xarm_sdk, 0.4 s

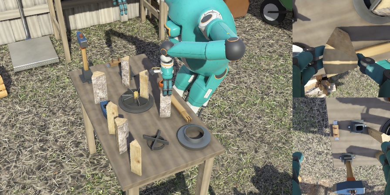R 386 -209 1112, 0 1 -100, 0 100 1, 126, tips 0 -75 146, 12 74 147, -12 74 147. L 346 316 885, -1 0 -100, -32 -95 0, 42, tips 0 29 145, 12 -31 147, -12 -30 147. Base. Camera 944 1445 1879, -31 -71 -63, -91 40 -1
right.set_servo_cartesian([385.9, -209.1, 1112.3, 179.6, 0.2, -180.0])
right.set_gripper_position(850)
right.move_thumb(0.0, -74.9, 145.6)
right.move_index(11.5, 73.6, 146.7)
right.move_middle(-11.5, 73.6, 146.7)
left.set_servo_cartesian([345.6, 316.3, 885.2, 179.8, 0.3, -18.4])
left.set_gripper_position(285)
left.move_thumb(0.0, 29.3, 144.8)
left.move_index(11.5, -30.7, 146.5)
left.move_middle(-11.5, -29.5, 146.6)
base.move(0.0, 0.0, 0.0)

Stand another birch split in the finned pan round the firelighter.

right.set_servo_cartesian([385.8, -209.1, 1112.4, 179.6, 0.2, -180.0])
left.set_servo_cartesian([345.5, 316.2, 924.7, 179.8, 0.3, -18.4])
left.set_gripper_position(184)
left.move_thumb(0.0, -6.3, 129.0)
left.move_index(11.5, -0.7, 136.5)
left.move_middle(-11.5, -0.5, 136.6)
